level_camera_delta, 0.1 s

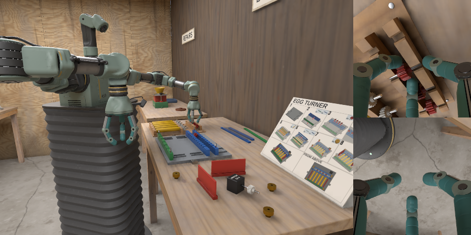R -191 222 709, 0 100 -1, 15 -1 -99, 37, tips 0 -26 146, 23 13 147, -23 13 147. L 115 352 1503, 0 100 0, 97 0 24, 34, tips 0 26 146, 22 -13 147, -22 -12 146. Base. Camera 387, 0 21 98, 100 2 0

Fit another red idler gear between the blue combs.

R500500500500500500499i500500500m500500500 L500500501500500500499t500500500i498501500m502501500
